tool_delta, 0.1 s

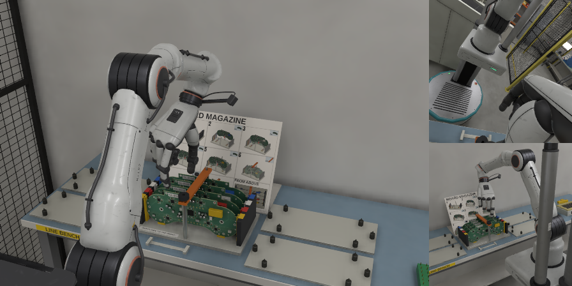R -105 682 1150, 0 100 1, -64 1 -77, 46, tips 22 20 177, 22 113 178, 9 62 105, -14 57 94, -30 55 84. Base. Camera 920, -1 45 89, 100 1 0

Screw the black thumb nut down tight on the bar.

R510527464499501500501t500500500i500500500m500500500r500500500l500500500 B500500500
